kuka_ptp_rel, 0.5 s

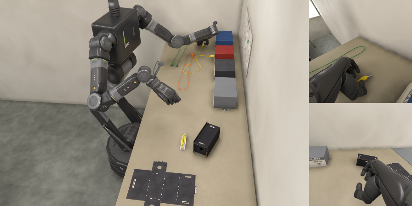R joints 20 46 -6 120 44 -82 55, 470 -288 173, 14 40 -91, 94 -34 0, 12, tips 17 28 106, 18 66 107, 6 44 74, -10 40 66, -22 39 60. L joints 44 16 47 54 -65 -103 130, 349 639 18, 2 39 -92, 100 -5 -1, 12, tips 17 -28 107, 17 -66 107, 6 -43 74, -10 -40 66, -21 -39 59. Torso joints 373. Base. Camera 930 -1379 1112, -36 69 -63, 91 42 -7

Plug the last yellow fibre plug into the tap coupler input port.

R: PTP_REL {A1 0.08, A2 -0.03, A3 -0.08, A4 0.00, A5 -0.05, A6 -0.05, A7 0.03}
L: PTP_REL {A1 0.17, A2 1.60, A3 0.72, A4 -6.07, A5 1.13, A6 3.34, A7 3.49}
